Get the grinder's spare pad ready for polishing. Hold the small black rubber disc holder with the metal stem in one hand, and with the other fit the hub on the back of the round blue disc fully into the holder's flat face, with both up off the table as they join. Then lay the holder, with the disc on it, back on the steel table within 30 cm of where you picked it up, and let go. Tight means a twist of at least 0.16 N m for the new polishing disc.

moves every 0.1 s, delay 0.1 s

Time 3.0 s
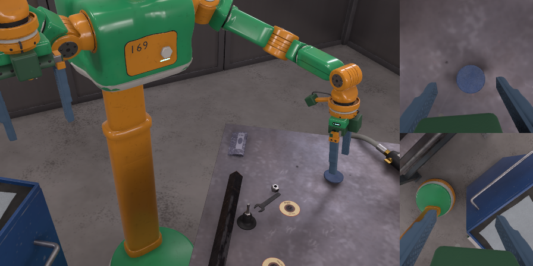C537 R437595378500600499416499446080e404550415 L589668437512599490440500420080e553606486

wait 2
R499499501500500499500
R498498501499499497500
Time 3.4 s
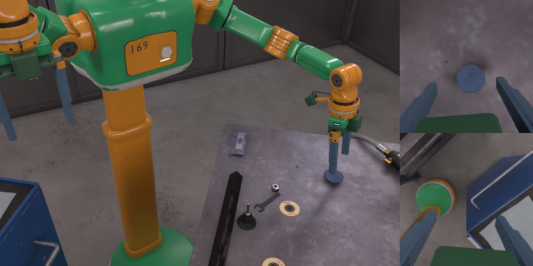C537 R437595378500600499416499446080e404550415 L589668437512599490440500420080e553606486

R497498500498498494500
R497497500498497492500
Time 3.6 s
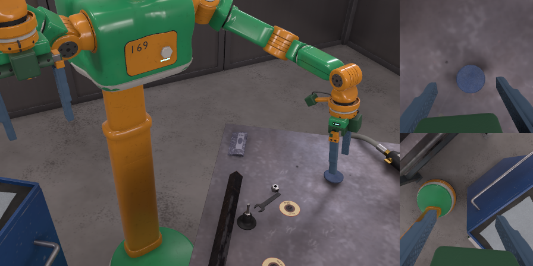C537 R437594378501600499416501446080e403551415 L589668437512599490440500420080e553606486

R497495500498496490500
R498494500497495488500
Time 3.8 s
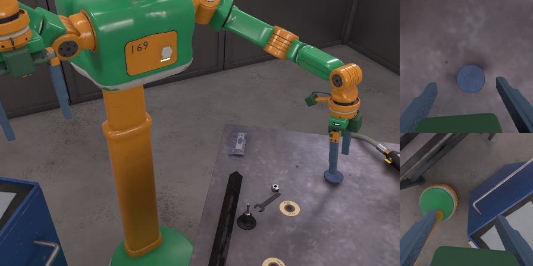C537 R437593378509600497418506444080e399553416 L589668437512599490440500420080e553606486

R498494500495494485500
R499493500494492483500e479516506
